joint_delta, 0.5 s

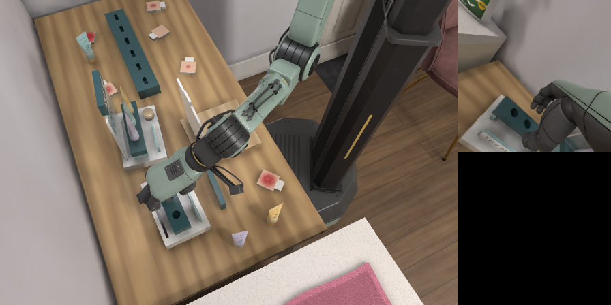R joints -64 14 95 -31 -77 28, 425 478 109, 19 -11 -98, 85 51 10, 54, tips 20 20 149, 30 92 150, 8 93 150, -13 48 80. Torso joints 717. Base. Camera 249 795 934, 5 -48 -88, -100 -10 0

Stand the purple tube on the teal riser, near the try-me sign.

R410506583484366776499t500499500i500500500m500500500r500500500 B500500500
